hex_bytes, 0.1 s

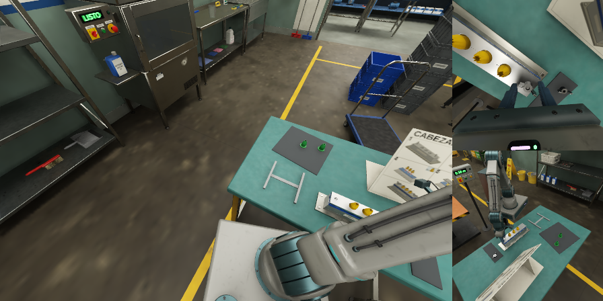R 614 597 149, 0 100 0, 98 0 21, 44. Base. Camera 688, 0 78 63, 100 0 0

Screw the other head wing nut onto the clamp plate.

7FB8007BA8008008009AC800800800
